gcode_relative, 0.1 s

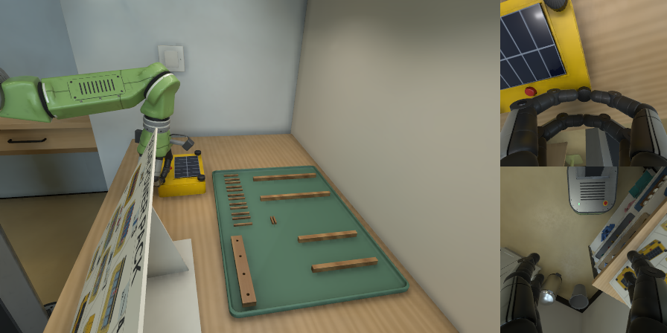R 378 -92 1058, 0 0 -100, 0 100 0, 126, tips 18 -74 147, 18 74 147, -18 74 147, -18 -74 147. L 163 456 848, -11 -10 -99, 65 -76 0, 15, tips 18 16 130, 18 -15 130, -18 -6 126, -18 7 126. Base. Camera 743 175 1237, -58 65 -49, 73 68 5

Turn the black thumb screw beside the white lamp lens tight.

T2 G91 G1 X0.0 Y0.0 Z0.0 A0.0 B0.0 C0.0 S17.3
T2 M100 (thumb) 0.0 1.8 0.2
T2 M100 (index) 0.0 -1.6 0.2
T2 M100 (middle) 0.0 -1.6 0.2
T2 M100 (ring) 0.0 1.6 0.2
